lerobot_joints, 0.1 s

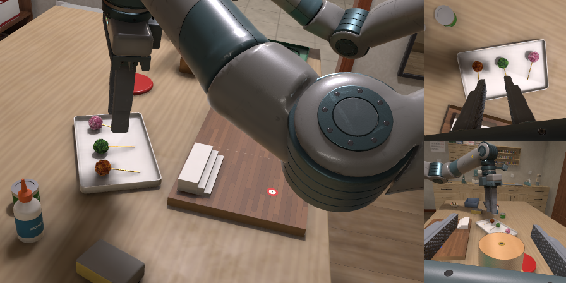R joints 35 37 1 82 -64 84 -56, 667 -299 186, 26 96 -7, 96 -26 -9, 128. L joints 75 13 -58 70 -116 103 69, 750 70 91, 10 -8 -99, 35 -93 11, 32. Torso joints 640. Camera 598 660 460, 1 -83 -55, -99 -8 11
{"right_j1.pos": 34.6, "right_j2.pos": 36.8, "right_j3.pos": 0.7, "right_j4.pos": 82.1, "right_j5.pos": -64.2, "right_j6.pos": 84.2, "right_j7.pos": -55.7, "right_grip.pos": 100, "left_j1.pos": 75.3, "left_j2.pos": 13.2, "left_j3.pos": -57.8, "left_j4.pos": 69.9, "left_j5.pos": -115.9, "left_j6.pos": 103.3, "left_j7.pos": 68.6, "left_grip.pos": 25, "t1.pos": 640.0}

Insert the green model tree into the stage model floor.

{"right_j1.pos": 34.6, "right_j2.pos": 36.8, "right_j3.pos": 0.7, "right_j4.pos": 82.2, "right_j5.pos": -64.2, "right_j6.pos": 84.2, "right_j7.pos": -55.7, "right_grip.pos": 100, "left_j1.pos": 77.5, "left_j2.pos": 5.1, "left_j3.pos": -59.5, "left_j4.pos": 52.4, "left_j5.pos": -115.5, "left_j6.pos": 104.4, "left_j7.pos": 69.1, "left_grip.pos": 25, "t1.pos": 640.0}
